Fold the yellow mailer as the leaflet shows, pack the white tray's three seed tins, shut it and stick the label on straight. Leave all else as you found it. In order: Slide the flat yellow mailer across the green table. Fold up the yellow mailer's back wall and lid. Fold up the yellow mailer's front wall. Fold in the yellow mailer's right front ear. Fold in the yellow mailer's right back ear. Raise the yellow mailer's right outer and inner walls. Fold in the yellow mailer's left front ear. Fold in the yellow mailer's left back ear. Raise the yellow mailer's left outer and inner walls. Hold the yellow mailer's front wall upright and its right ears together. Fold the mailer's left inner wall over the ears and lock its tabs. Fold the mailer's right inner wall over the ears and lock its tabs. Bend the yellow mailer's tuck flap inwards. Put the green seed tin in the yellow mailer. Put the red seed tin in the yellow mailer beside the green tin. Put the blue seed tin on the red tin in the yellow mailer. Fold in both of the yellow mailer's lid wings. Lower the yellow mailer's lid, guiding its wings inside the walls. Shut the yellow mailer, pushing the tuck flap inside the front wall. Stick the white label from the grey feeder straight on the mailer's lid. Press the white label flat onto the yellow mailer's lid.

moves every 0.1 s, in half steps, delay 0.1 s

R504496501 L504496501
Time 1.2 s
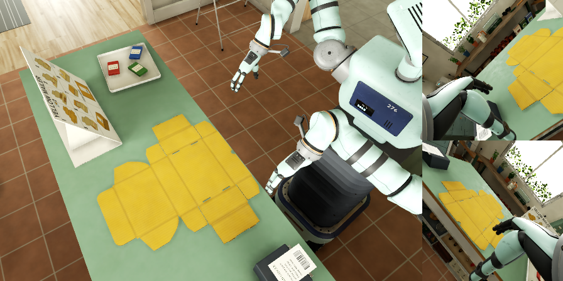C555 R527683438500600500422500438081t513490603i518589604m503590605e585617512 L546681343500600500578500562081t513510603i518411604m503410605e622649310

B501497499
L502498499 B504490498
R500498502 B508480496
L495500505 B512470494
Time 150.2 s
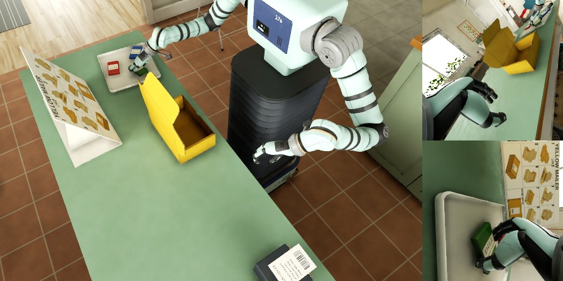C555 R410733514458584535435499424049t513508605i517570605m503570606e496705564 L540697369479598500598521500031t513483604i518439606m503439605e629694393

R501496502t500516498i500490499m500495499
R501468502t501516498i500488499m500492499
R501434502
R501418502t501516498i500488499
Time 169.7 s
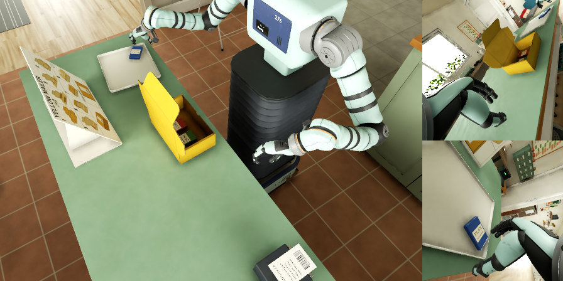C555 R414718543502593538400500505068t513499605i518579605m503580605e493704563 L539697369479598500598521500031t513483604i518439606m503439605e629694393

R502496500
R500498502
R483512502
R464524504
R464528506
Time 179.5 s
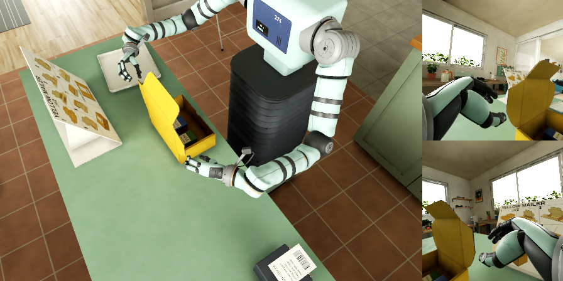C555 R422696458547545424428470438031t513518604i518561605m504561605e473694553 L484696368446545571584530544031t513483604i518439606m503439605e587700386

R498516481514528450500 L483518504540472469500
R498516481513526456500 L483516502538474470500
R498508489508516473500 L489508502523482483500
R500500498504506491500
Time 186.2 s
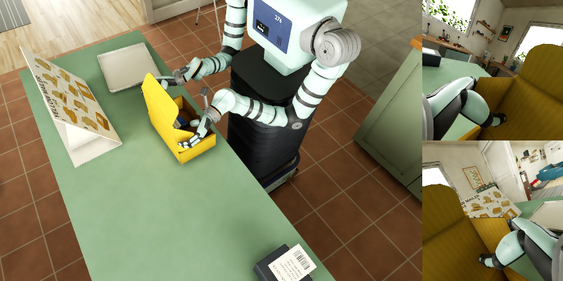C555 R440699436452533419414501551048t513512604i517576604m503568605e517715517 L471699392407532485483499599047t512488605i518425604m503433605e575715426

R508498494500496500500t500495500e486500509 L495498511500504500500
R508498494i500500501e485500511 L495498511i500499500
R508500494500496500500i501497501e484500508 L497498512500504500500i500502501
R508500494500496500500i501495502e486500509 L495498511500506500500i500504501
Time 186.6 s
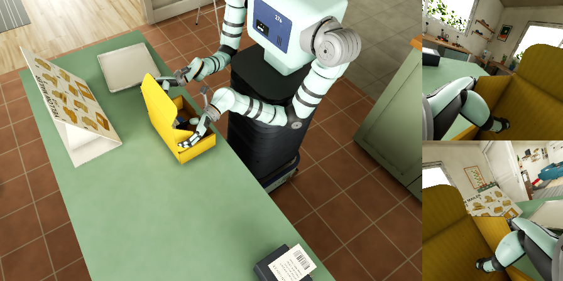C555 R442699435454533418413501549057t513507604i517581604m503572605e513715519 L470699394406533486485499599058t512494604i518419604m503428605e575715426

R508498494500496500500i501494501 L496498509i500506501
R508498494500496500500t500496500i500497501m500504500 L496498509500504502500t500503500i500503501m500496500
R506498493t500491500i500504500m500509500 L496498509t500508500i500496501m500491500
R506498493i500506500 L496498509500502500500i500494501m501490500
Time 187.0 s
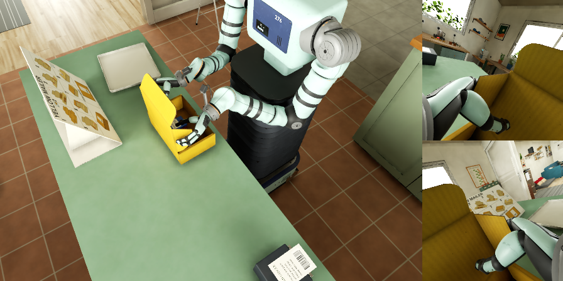C555 R443699434456533417412501547061t513503605i518578605m503576605e512715520 L469699396406532489488499599061t512496604i518421605m503424605e575715426

R506498491500498500500i500506500 L496498509i500494500m501494500
R506498491 L494498509m500498500
R506498491 L494498509m500501500
R507498489i500499501 L494498509i500501500
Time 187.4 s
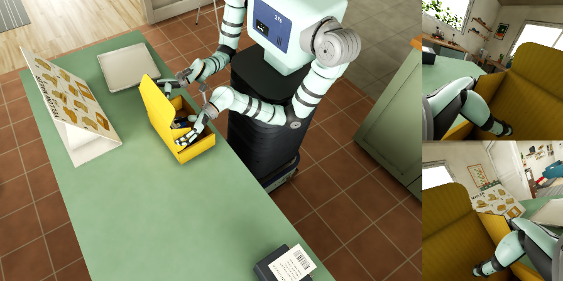C555 R444699432456533416411501546072t513498604i518584605m503581605e513715519 L468699398406532490489499599072t512502604i518415605m503418605e574715427

R507498489i500498501 L492498508i500502500
R504498491 L492498508i500503500
Ri500496500m500497500 Li500504501m500504500
Ri499494500 Li500506501
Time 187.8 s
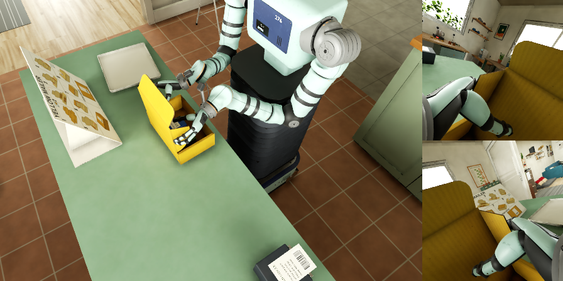C555 R445699431456533416412501547075t513498604i518586605m503584605e513715517 L467699399406532489488499599075t512502604i518414604m503415605e573714428

R503496497m500495500 Li500507501m500506500
Ri500493501m500495501 Li500508501m500507500
Ri500492502m500494501 Li500508502m500507501
Ri500491502m501494501 Li500509502m500507501
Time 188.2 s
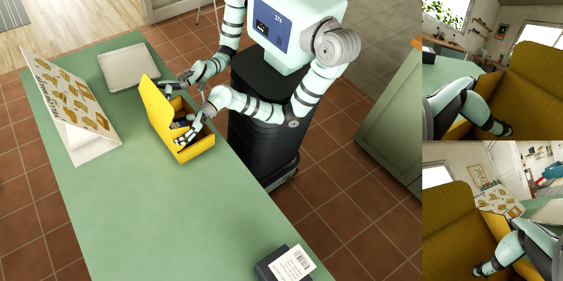C555 R445699431456533417412501547074t513498604i518585604m503584605e513715517 L467699399406532489488499599073t512502604i518415604m503417604e573714428

R502498500500496500500i500490502m501493501e486500509 L501498504500506498500i500509502m500507501
R501500506504492499500i500490502e475500519 L504498499501510496500i500510502m500508501
R498500510507488498500i500490502m501493501e470498524 L507500496501512494500i500511502m500508501
R496500509505488495500i500490501e467498527 L508500494502512492500
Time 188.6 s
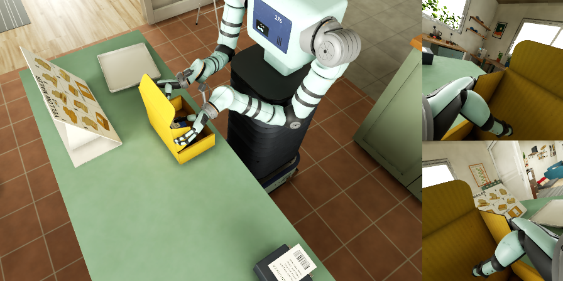C555 R444699432460536416410500543070t513498604i518581605m504580606e509715521 L468699398407535494493499600070t512502604i518418605m504420605e575715425

R495500511505486495500e464496528 L508500492500514492500e513498464
R495500511507484496500t500501500i499495500m499496500e463494532 L508500492500514492500t500499500i499505501m500505500e515496454
R497500512509484498500i499500500m499499499e463492532 L510500492500516492500t500498501i499500500m500501500e515492446
R497500514509482498500t500506501i499499500 L512500493500518492500t501493501i499500500e518490443
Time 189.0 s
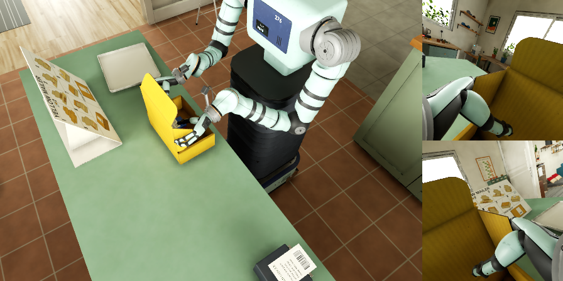C555 R443700434470541414406500533065t513498604i518576606m504576606e502714528 L470700396409541503504499600065t512501604i518423606m504425606e578714416

R497498514509480496500t500510501i500496500m500499499 L512498493500520490500t501488501i500503500m500501500e517488446
R495498513511480497500t500514501i500493501m500497500 L511498490498522489500t501486500i500506500m500503499
R492500515511478498500 L511500488498522489500
R489500518511476498500t500495499i500503499m500499500 L512500484497524489500t500491499i500506499m500505499
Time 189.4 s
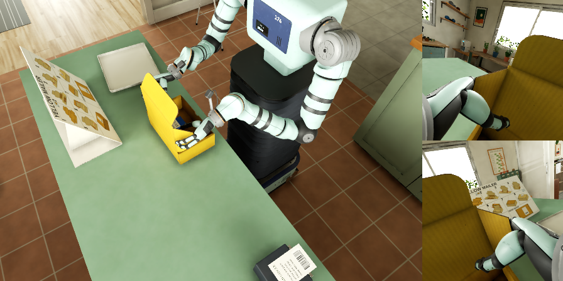C555 R442701437485548414402501518050t513510606i517572606m504574605e494711535 L472701394414548517519499598048t513488605i517428606m504427605e582711405

R487500521511474498500t500493499i500505499 L513500480497526489500t499508499i500498499m500499500
R486500523513474499500t500499499i500501499m500499500 L516500477497526489500
R481500526515472499500t500498499i500500499m500501500e437452555 L519500472495528486500
R478498530514470501500i500499500e435442558 L520500468495530486500
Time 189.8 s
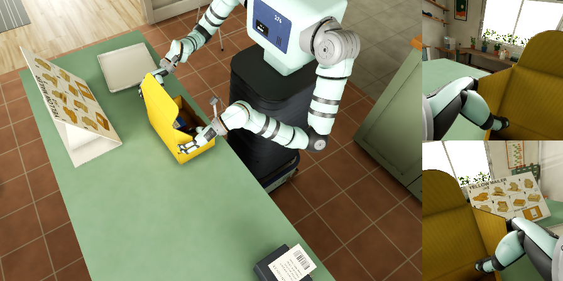C555 R439702442502557418400501497054t513507605i517574605m504573605e482703546 L476702390424556532539500592055t512494604i517426605m504426605e588703390

R476498533512472501500m500501500e443438556 L522500466495528488500
R475500535513474499500t500501500i500498500m500499500 L525500465495526488500t500498500m500501500
R477498538510476500500t500506500i500495500m500495500 L527498463496524491500t500494500i500505500m500505500
R476500541508478500500 L528498461498522493500
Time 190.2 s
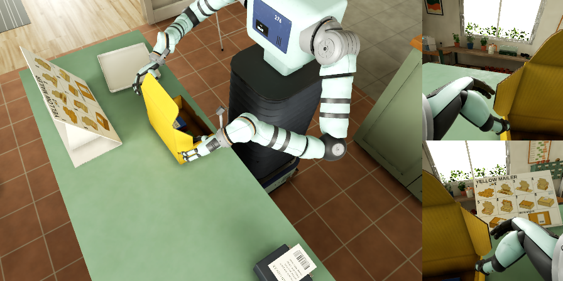C555 R434703450518564425403501477054t513506604i517572605m504573605e471690558 L481703382437564544557499582054t512494604i517427605m504427605e595691376

R476496541506480501500i500495500m500495500 L528496461497520495500t500495500i500505500m500505500
R475492537504480501500t500503500i500498500m500499500 L527494463499520498500i500501500m500501500
R475488529500478498500t500507500i500495500m500498500 L518490467500522498500t501493500i500504500m500502500
R477484517497476497500t500502500i500498500m500499500 L507482471504524501500t500498500i500502500m500501500
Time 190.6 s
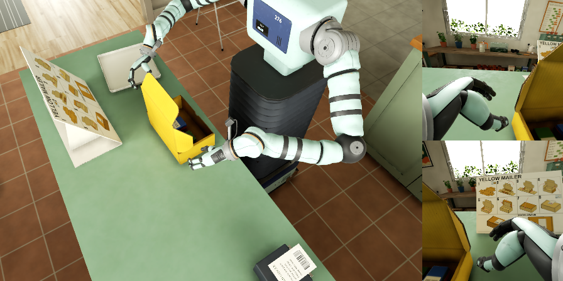C555 R429702458530566431408502462044t513512604i517568605m504569605e465677566 L486702374446566553569498572045t513488604i517431605m504431605e600678368

R476474505493472494500t500507500i500495500m500497500 L495474476507528504500t501493500i500505500m500503500
R478466491491468494500t500497500i500501500m500499500 L484466482509532506500t500503500i500499500m500501500
R478460478487464493500 L472460487510536509500
R481454469486460490500 L465456494514540510500
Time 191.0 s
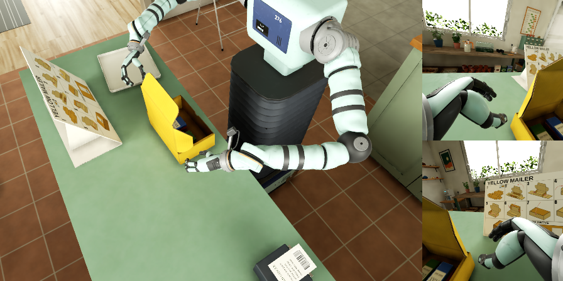C555 R424696456549560436419503441041t513513604i517566605m504567605e459670561 L483695370458560569584498554041t513487604i517433605m504433605e594670364

R488462474487470493500 L471464499512532509500
R498482489493486496500 L489480503
R504492499
hold
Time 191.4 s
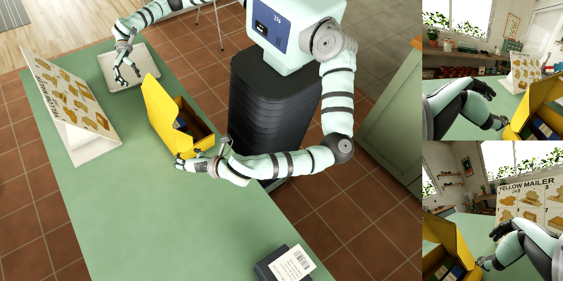C555 R422691453560554441429502430043t513511604i517567605m504567605e457672554 L479691370466554577591498541044t513489604i517432605m504433605e587672364

hold
hold
R500500500 L498500500
R500500500 L498500500
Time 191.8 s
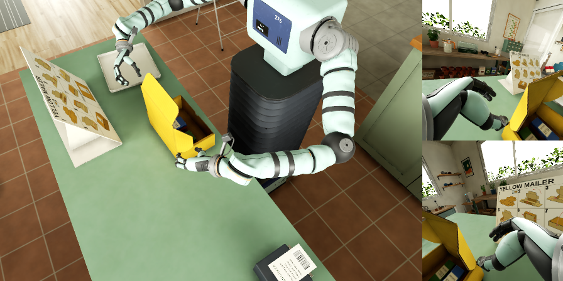C555 R422691453560554441429502430043t513511604i517567605m504567605e457672554 L479691370466554577591498541044t513489604i517432605m504433605e587672364

hold
hold
R504496499 L501496504
R512498482496500499500 L491498519503500503500
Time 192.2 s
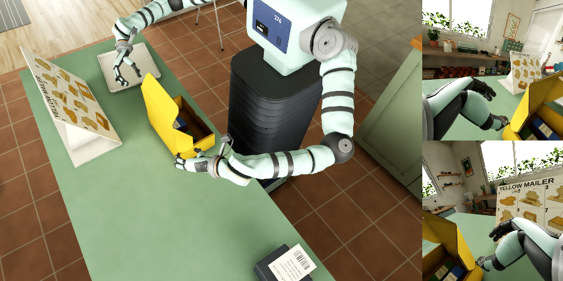C555 R423691452560554441428502430043t513511604i517567605m504567605e457672554 L479691370466554577591498541044t513489604i517432605m504433605e586672364

R523498464493498496500 L482498533507498506500
R526498461493496494500 L479498536509500506500
R524498467493496496500t500501500 L481498535507502506500t500499500
R523500473493494496500m500499500 L488498534507504506500i500501500
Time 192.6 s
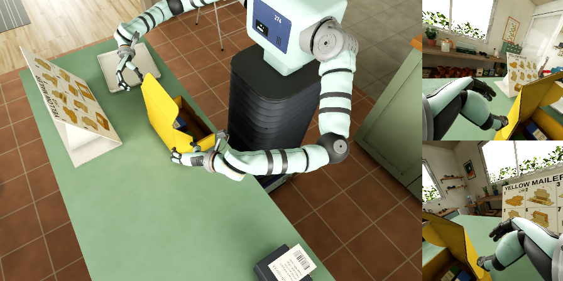C555 R427691444563549439430500428043t513511604i517567605m504567605e457676549 L474691378464549580591500541044t513489604i517432605m504433605e584675366

R524500477493490496500 L493498531507508506500
R524498485493488496500 L495498528507510506500
R523498491493488496500 L498498524505512503500
R520498493495488497500 L501500523505514503500
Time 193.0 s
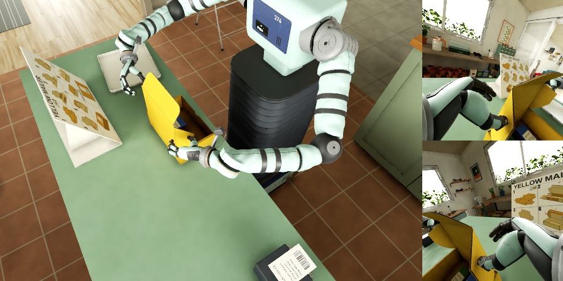C555 R432692441569544442436499423042t512512604i517567605m504567605e458679545 L473691384469543585594501534043t512488604i517433605m504433605e581679369

R520498493495486497500 L501498521505514505500
R520498494495488497500 L502498519503512505500
R520498494494490499500t501500501 L502498519501510504500
R519500496496492501500t502500501 L504498519501506504500
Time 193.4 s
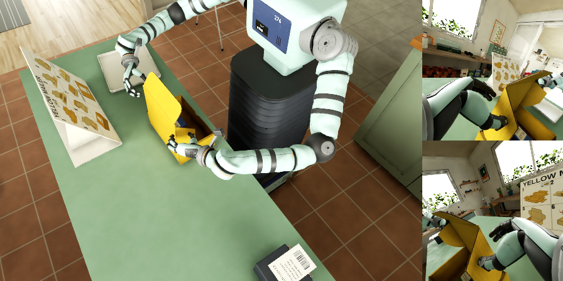C555 R436692439575540447444496417042t512512604i517567605m504567605e459681541 L473691388476540588597504525043t512488604i517433605m504433605e578681370

R519500496498496501500 L502500517501504504500
R517498496497498503500 L502500517499502504500t501500501
R515498495497498503500 L502500517497500503500
R515500497495500505500 L502500517497500505500t502499501
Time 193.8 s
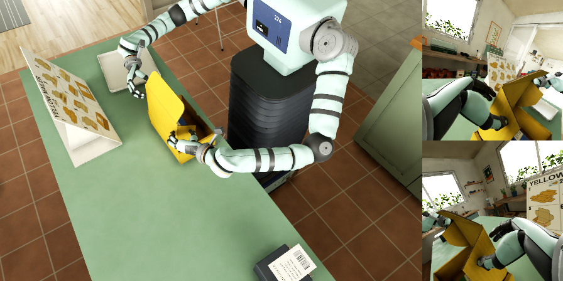C555 R439692438576540449446494416043t512511605i517567605m504567605e460682541 L473692391476540588597507523044t512489605i517433605m504433605e578683371

R517500498494500507500 L504500517496500507500
R518502500494500509500t501501499 L508502516494500509500t501499500
R519504505491502512500 L511504515491500512500
R519506507490500516500t501502499 L513506515488500516500t500499499
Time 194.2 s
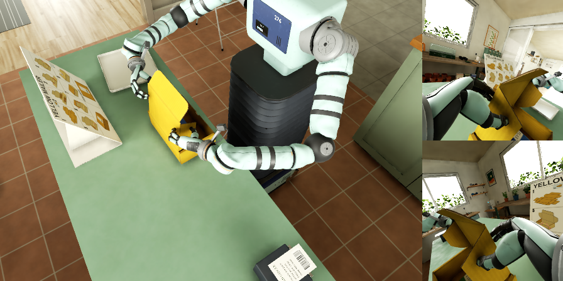C555 R443693438573543446447485417043t513511604i517567605m504567605e462686543 L474693394474543587596515522043t513488605i517433605m504433605e580686373

R520510509488500518500 L515508516488500518500
R520512511485500519500t500501500 L517512516487500520500
R520512513485500519500 L519514515487500521500
R520512511485500521500i500499500 L519514515485500521500
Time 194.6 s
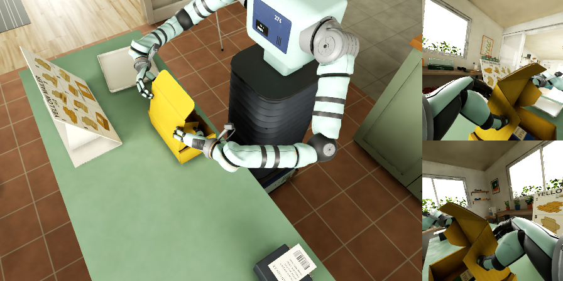C555 R446696441566547442450469419042t514512604i518568605m504567605e468691546 L478696397467547582593531520044t513488604i517432605m504433605e585692377

R518514511485500521500t499501500 L517516514485500521500i500502500
R518516511485500521500 L516518512487500521500m500501500
R516516510485500521500 L516518512487500521500t499499500i500503500
R514518510485500521500i500498500 L514518512485500521500
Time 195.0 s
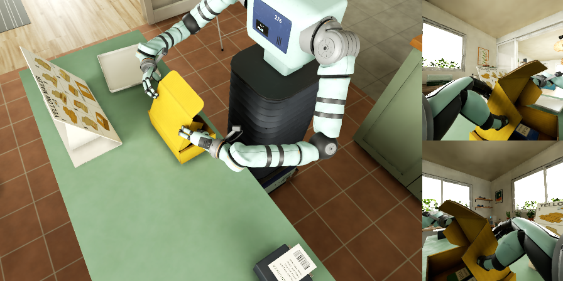C555 R449700443558550436457452424043t513512604i518568605m504567605e475698547 L481700399459550576586548516044t513489604i518432605m504433605e589698384

R515518508485500519500 L512518511485500521500i500504500
R513518507487500520500t499501501 L512518511487500520500t499498500
R511518507487500520500 L510518509487500520500
R511518505487500520500 L509520506487500520500
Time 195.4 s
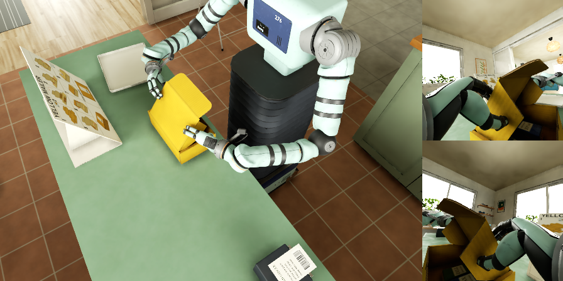C555 R452705445550551430465438429042t513512605i518567605m504567605e483704546 L483704401451551571578562510043t512489604i518433605m504433605e591704392

R511516505488500518500 L509518506488500518500
R509516504488500518500 L509518506488500518500
R507516504488500518500 L506516508488500518500t500498500
R506510501 L503510505491500510500
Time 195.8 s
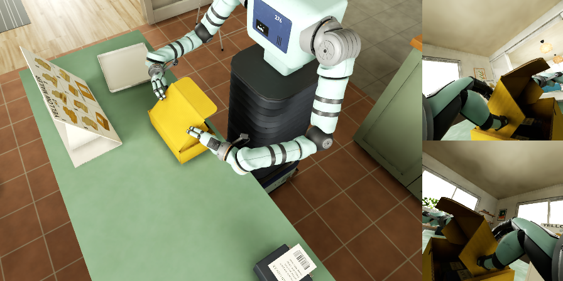C555 R453709446543551425475428436042t512512605i518567605m504567605e489708544 L484708402444550566568573503042t512488604i518433605m504433605e591708398

R504502499498500501500t500501499
R502498499 Li500502499
hold
Lt501498500
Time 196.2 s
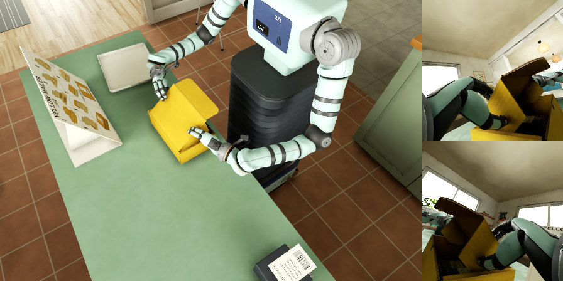C555 R453709445543550425475427437043t512511604i518567605m504567605e489708544 L484709402443551565568574502042t512488604i518434605m504433605e591709399

Rt500502500 Li500502500
L506496491t501504500i500496500m500495500
L520494470t501506500i500494500m500494500
L524492459503500495500m500495500
L515490463508498485500t500508500i500492500m500492500
